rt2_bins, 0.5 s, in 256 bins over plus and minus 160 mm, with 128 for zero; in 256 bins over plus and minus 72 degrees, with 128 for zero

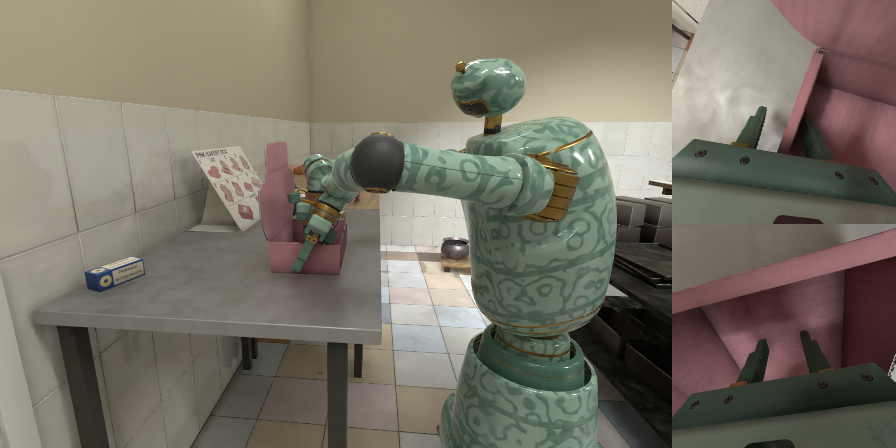R 587 -38 816, 3 9 -100, -100 -1 -3, 45. L 601 143 827, 44 32 -84, 16 -95 -28, 48. Base. Camera 429 941 1131, 10 -96 -25, -99 -10 0

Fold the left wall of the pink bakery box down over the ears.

0 128 127 138 128 128 128 148 128 115 148 108 127 116 147 128 128 128
